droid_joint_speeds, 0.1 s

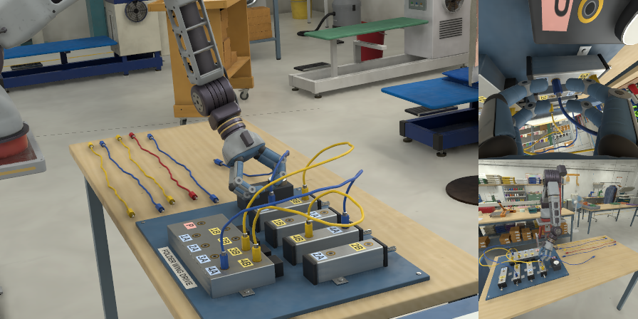R joints 5 55 113 -102 34 88, 724 -186 72, 24 -58 -78, 97 16 18, 23, tips 18 -21 131, 18 18 130, -18 19 130, -18 -20 130. Torso joints 567. Base. Camera 152 -1615 661, 32 89 -31, 93 -36 -7

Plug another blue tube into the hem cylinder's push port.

[-0.27, -0.32, 0.27, 0.35, 0.05, -0.10, 0.74, 0.000, 0.000, 0.000, 0.000, 0.000, 0.000, 0.000, 0.019, 0.002, 0.000, 0.023, 0.006, 0.000, 0.000, 0.000, 0.00]
